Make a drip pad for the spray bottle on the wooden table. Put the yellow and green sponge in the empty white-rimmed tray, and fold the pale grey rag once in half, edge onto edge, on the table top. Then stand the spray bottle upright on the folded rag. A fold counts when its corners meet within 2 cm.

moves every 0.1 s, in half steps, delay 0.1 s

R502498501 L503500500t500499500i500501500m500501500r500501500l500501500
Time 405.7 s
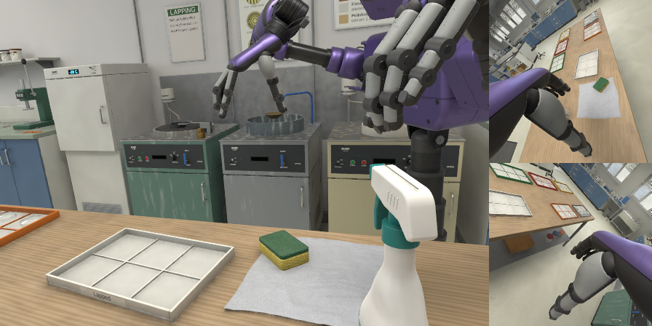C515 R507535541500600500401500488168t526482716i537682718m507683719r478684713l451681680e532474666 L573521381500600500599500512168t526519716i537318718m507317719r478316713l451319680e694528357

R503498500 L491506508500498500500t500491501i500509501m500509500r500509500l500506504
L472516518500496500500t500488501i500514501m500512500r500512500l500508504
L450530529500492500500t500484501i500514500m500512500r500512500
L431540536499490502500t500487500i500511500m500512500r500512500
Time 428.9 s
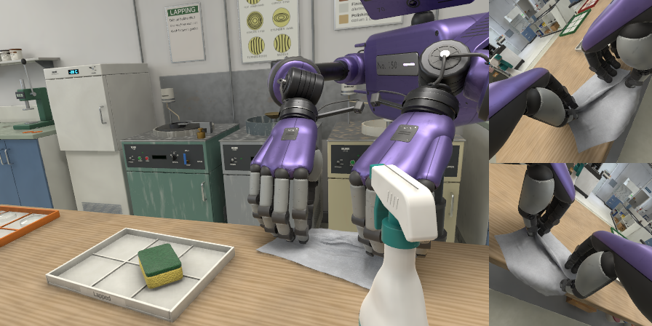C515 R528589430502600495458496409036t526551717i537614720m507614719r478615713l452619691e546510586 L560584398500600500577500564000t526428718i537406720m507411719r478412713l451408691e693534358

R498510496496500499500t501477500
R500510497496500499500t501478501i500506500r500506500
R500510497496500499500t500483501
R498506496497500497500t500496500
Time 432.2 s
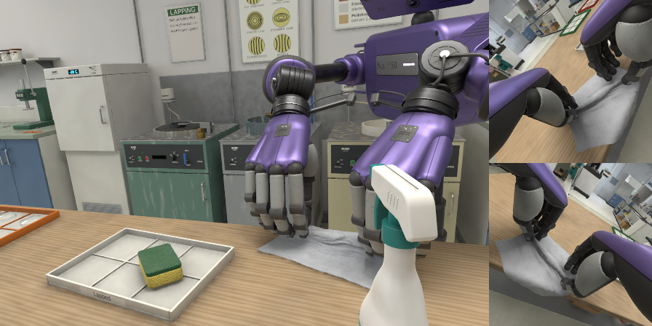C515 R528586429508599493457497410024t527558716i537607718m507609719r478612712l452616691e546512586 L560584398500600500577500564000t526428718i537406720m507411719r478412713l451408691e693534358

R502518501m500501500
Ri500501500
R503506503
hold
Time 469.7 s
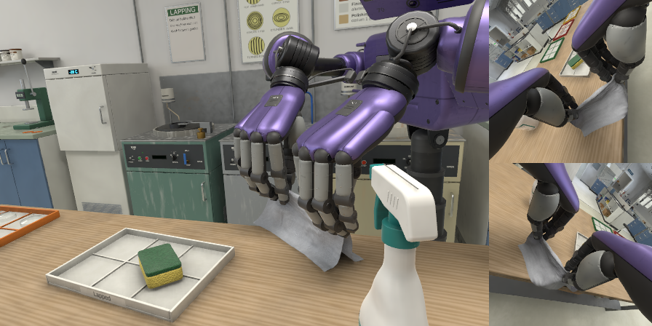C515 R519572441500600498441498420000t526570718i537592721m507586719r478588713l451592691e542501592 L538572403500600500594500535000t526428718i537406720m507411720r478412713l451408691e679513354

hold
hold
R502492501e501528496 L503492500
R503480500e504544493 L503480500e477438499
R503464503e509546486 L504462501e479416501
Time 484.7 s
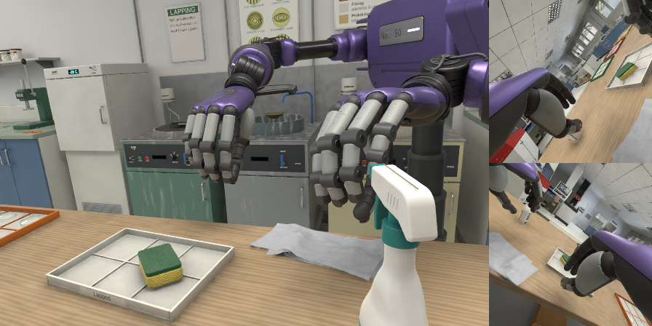C515 R489561451486593466464463414023t526557718i537606719m507606719r478607713l451610691e532488624 L540553380464581453576555536052t526457718i537379719m507379719r478378713l452374691e700525363

L503446468508512491500e496522507
L503432461511516486500e484500497
L503426459513518485500e474470484
L503424459514516486500e466444475
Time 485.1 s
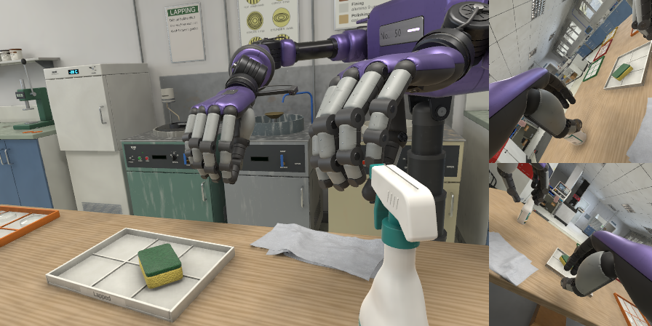C515 R489561451486593465464463414023t526557718i537606719m507606719r478607713l451610691e532489624 L540543374469588464585542531052t526457718i537379719m507379719r478378713l452374691e702530365

L503424459516516484500e461426468
L501420454515516482500
L499422448515518482500
L497426438515518482500
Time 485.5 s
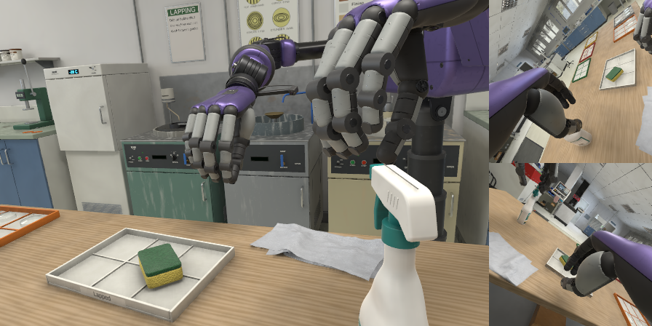C515 R489561451486593465464462414023t526557718i537606719m507606719r478607713l451610691e532489624 L540527366480596481595524521052t526457718i537379719m507379719r478378713l452374691e697521361

L496438424514516480500
L491448407512514482500
L489466397510510488500
L488484392506504492500
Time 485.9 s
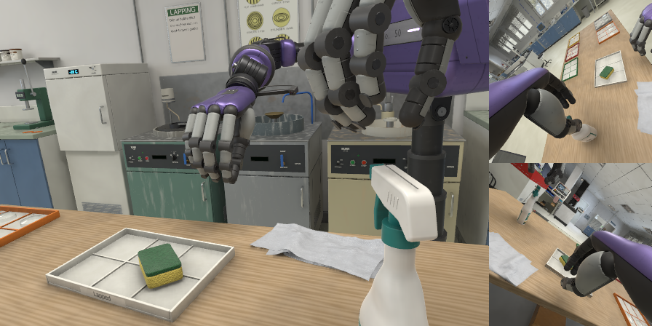C515 R488561451486593465464462414023t526557718i537606719m507606719r478607713l451610691e532489624 L539515349495600496600506507052t526457718i537379719m507379719r478378713l452374691e688500356

L490498396501502496500
L491502407500502497500
L494502438497498500500
L500502474
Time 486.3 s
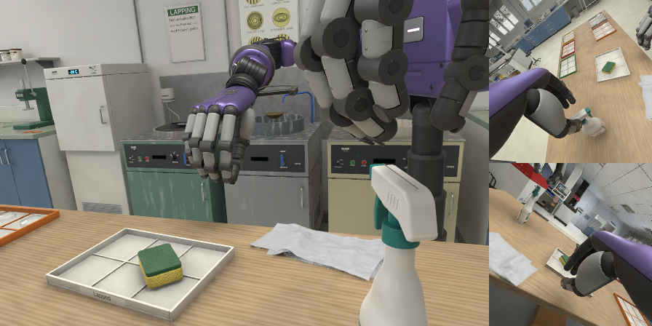C515 R488561450486593465464462414023t526557718i537606719m507606719r478607713l451610691e532489624 L536513329501600503600499501052t526457718i537379719m507379719r478378713l452374691e681482354

R507500504
L505504504493496502500
hold
hold
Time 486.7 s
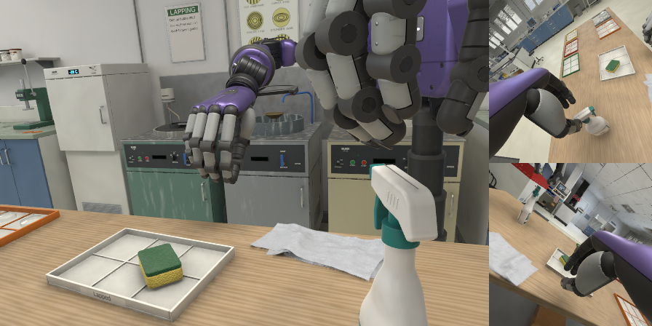C515 R489561451486593465465463414023t526557718i537606719m507606719r478607713l451610691e532489624 L536513327500600500600500503052t526457718i537379719m507379719r478378713l452374691e681482354

hold
L506500502
R509500502 L507502504
hold
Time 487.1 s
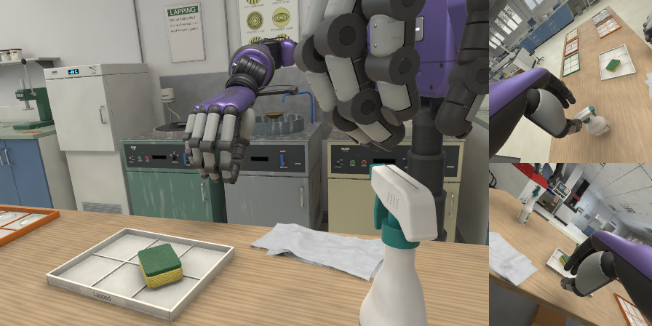C515 R489561451486593465464463414023t526557718i537606719m507606719r478607713l451610691e532489624 L536514327500600500600500504052t526457718i537379719m507379719r478378713l452374691e681483354

hold
hold
L505496504
R506500502t513506500i501514503m500504501
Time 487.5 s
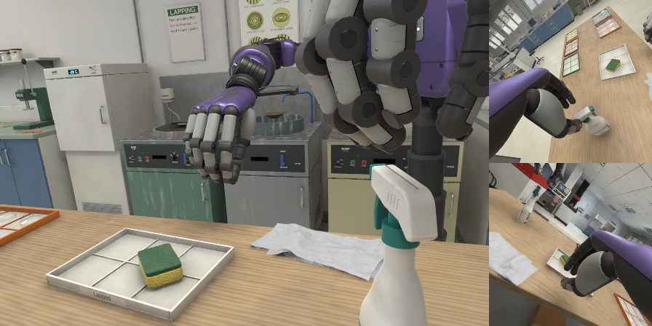C515 R489561451486593465464463414023t526557718i537606719m507606719r478607713l451610691e532489624 L536514327500600500600500504052t526457718i537379719m507379719r478378713l452374691e681483354

Rt555528491i504558501m499532507r499516504l499504500
Rt582558468i507602482m498592504r496554506l491526500
Rt573584441i508613460m500625482r493606487l483558492
Rt525592426i506580456m501623451r493619460l481585469
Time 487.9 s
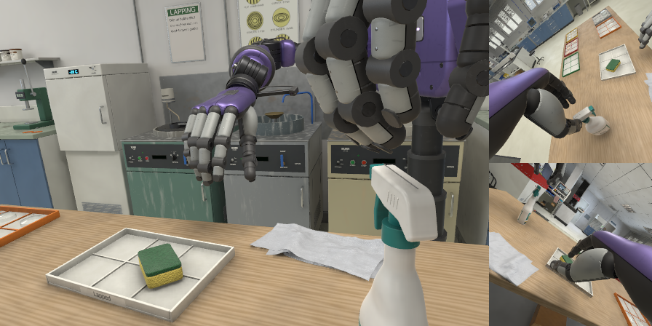C515 R489562451486593465464463414055t598597700i542686714m506670729r476644720l446627692e532489625 L536514327500600500600500504052t526457718i537379719m507379719r478378713l452374691e681483354

Rt486570441i503542468l483573461
Rt491528472i501515486m501528475l494538473
Rt495504496i496495506m500501498l498512488
Rt500480516i486449538m499456529r501476517l501496503
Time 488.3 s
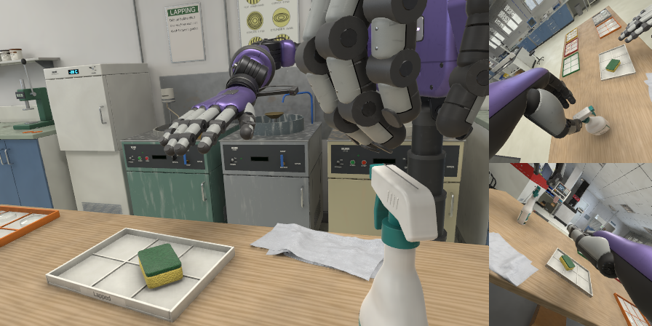C515 R489561451486593465464462414054t607677631i546748674m507766681r470746679l428708656e532489625 L536514327500600500600500504052t526457718i537379719m507379719r478378713l452374691e681483354

Rt482459524i482393550m499364529r505403532l505460523
Rt463437518i488367534m503324466r510340487l522388514
Rt443426496i497395508m505370422r511361427l530368457
Rt451441486i501446495m504448430r512428409l522408428
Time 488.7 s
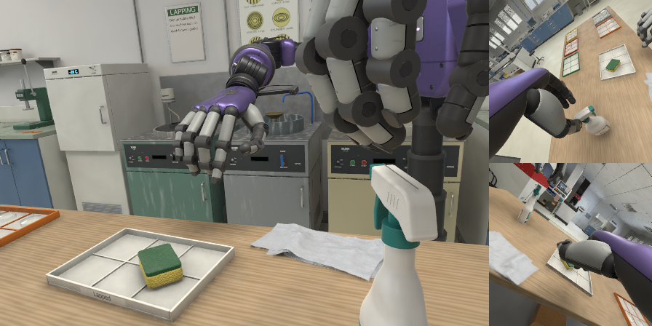C515 R489562451486593467464464414000t578625656i528625726m508598685r472607693l444626680e532488624 L536514327500600500600500504052t526457718i537379719m507379719r478378713l452374691e681483354

Rt473470489r504485453l512472443
Rt486494490i501493498m500499495r500497488l505499478
Rt495498496i501493498m500499496r500500494l502501492
R514508486t497497498m500499496e508534478
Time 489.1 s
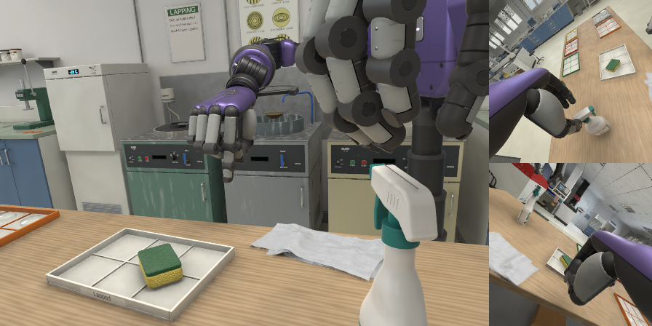C515 R489562451486593465464463414000t539580641i530587719m510577636r483570621l461567606e532489624 L536514327500600500600500504052t526457718i537379719m507379719r478378713l452374691e681483354

R529520465t498497499m500499496e516570459
R547536440m500500495e527592436
R554544422t499500499
R559548416
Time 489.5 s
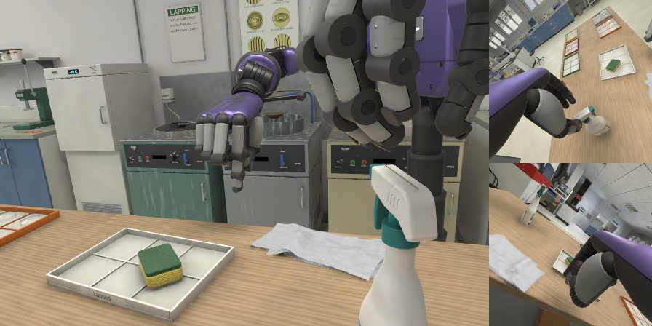C515 R496569439488593467464464414000t537577641i530584718m510576630r483571616l461568604e536502613 L536514327500600500600500504052t526457718i537379719m507379719r478378713l452374691e681484354

R559544416
R555548424
R549554431e548548426
R535554448e543544442
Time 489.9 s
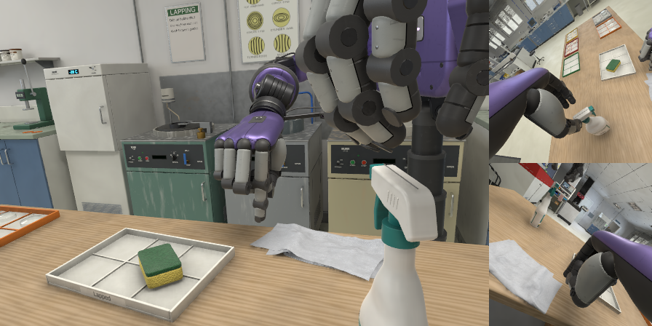C515 R506578424488594467464465413000t537577640i530584718m510576630r483571616l461568604e543508600 L536514327499600500600501504052t526457718i537379719m507379719r478378713l452374691e681484354

R522550467e537552461
R513532485e526548478
hold
hold
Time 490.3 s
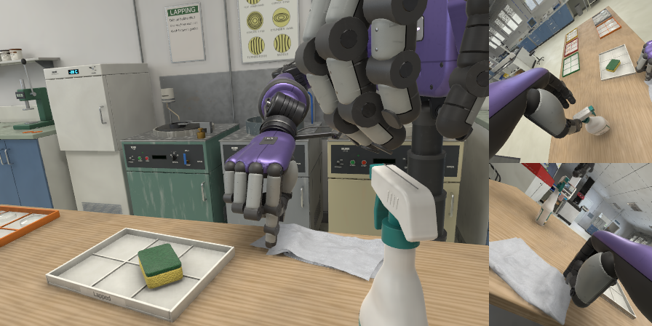C515 R509588417486593467464464414000t537577640i530584718m510576630r483571616l461568604e550516591 L536514327500600500600500504052t526457718i537379719m507379719r478378713l452374691e681483354

hold
hold
R504508498
R501514496
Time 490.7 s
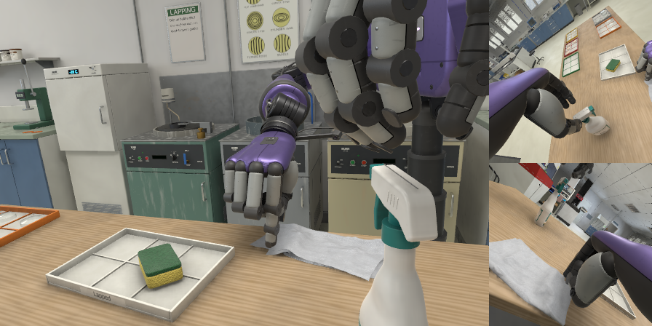C515 R509587417486593465464463414000t537577640i530584718m510576630r483571616l461568604e550517592 L536514327500600500600500504052t526457718i537379719m507379719r478378713l452374691e681483354

R503518497
R503516500
R503508503499500502500
R505502504
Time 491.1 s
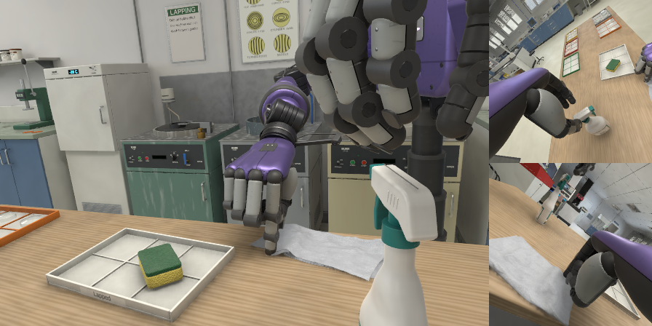C515 R509591416486593465465463414000t537577640i530583718m510576630r483571616l461568604e551519590 L536514327500600500600500504052t526457718i537379719m507379719r478378713l452374691e681483354

hold
hold
R501504506
R496506507i500501500
R493506512
